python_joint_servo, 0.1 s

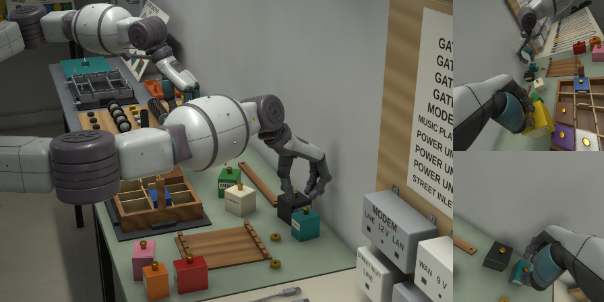R joints 128 41 -99 70 76 -55 35, 983 -293 969, -1 0 -100, 100 1 -1, 31, tips 21 32 153, 34 84 155, 9 84 154. L joints 133 44 -94 97 97 -56 2, 795 83 1052, 1 1 -100, -62 78 0, 6, tips 22 -45 153, 34 -71 155, 9 -71 155. Torso joints 376. Base. Camera 364 -1605 1708, 29 87 -40, 95 -32 -2
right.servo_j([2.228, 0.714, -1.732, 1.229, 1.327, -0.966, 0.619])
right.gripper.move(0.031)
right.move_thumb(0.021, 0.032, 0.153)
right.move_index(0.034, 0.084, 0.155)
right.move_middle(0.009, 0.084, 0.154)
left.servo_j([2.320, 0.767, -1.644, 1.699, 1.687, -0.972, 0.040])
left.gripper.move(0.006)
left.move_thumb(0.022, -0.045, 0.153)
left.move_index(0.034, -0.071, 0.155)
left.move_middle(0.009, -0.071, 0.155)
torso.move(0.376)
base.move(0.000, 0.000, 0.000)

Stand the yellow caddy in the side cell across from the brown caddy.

right.servo_j([2.219, 0.700, -1.745, 1.200, 1.293, -0.962, 0.668])
right.move_thumb(0.021, 0.031, 0.153)
left.servo_j([2.403, 0.792, -1.720, 1.877, 1.478, -0.974, 0.500])
left.gripper.move(0.000)
left.move_thumb(0.022, -0.051, 0.152)
left.move_index(0.033, -0.069, 0.154)
left.move_middle(0.008, -0.069, 0.153)
torso.move(0.377)
